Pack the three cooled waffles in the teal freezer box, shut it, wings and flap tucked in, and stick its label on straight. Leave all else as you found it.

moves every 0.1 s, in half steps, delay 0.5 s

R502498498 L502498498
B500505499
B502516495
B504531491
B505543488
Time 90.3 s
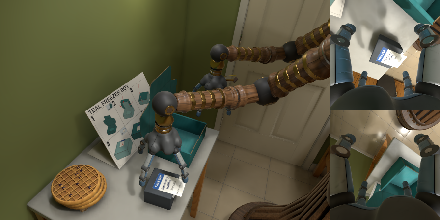C536 R569679504500600500438500422195t500390679i609500679m500609679r391500679e668615533 L507682403500600500562500578195t500610679i610500679m500390679r390500679e604618439

L494506491 B506551487
B506552486
B506547487
B505537489
B503523493
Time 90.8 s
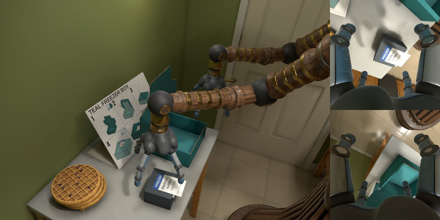C536 R565679500500600499436499423195t500390679i609500679m500609679r391500679e665615529 L501681400499600499564501577195t500610679i610500679m500390679r390500679e600618435

hold
hold
hold
hold
R496500495
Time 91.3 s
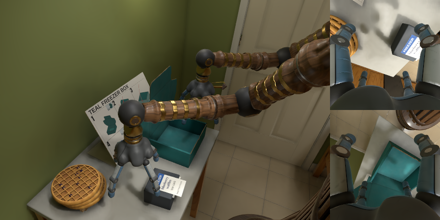C536 R550679487501600500433501426195t500390679i609500679m500609679r391500679e653615511 L481682390500600500567499574195t500610679i610500679m500390679r390500679e583618421

hold
hold
hold
hold
R515486523493504504500t500501500i499500500m500499500r501500500 L473500500500508500500
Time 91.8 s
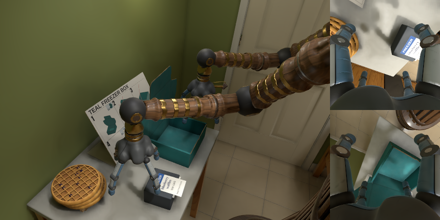C536 R551679488500600499433500426195t500390679i609500679m500609679r391500679e652615510 L483681391500600500567500574195t500610679i610500679m500390679r390500679e582618420

R524474547484506509500t500507500i494500500m500494500r506500500 L441502497500516500500
R532468566479508513500t500512500i488500500m500488500r512500500 L419504495500520500500
R536466571475510514500t500511500i489500500m500489500r511500500 L411504495501522502500
R539462574474510512500t500508500i489500500m500489500r511500500 L407502497501524502500
R538462570476510511500t500505500i489500500m500489500r511500500 L407502496501524504500
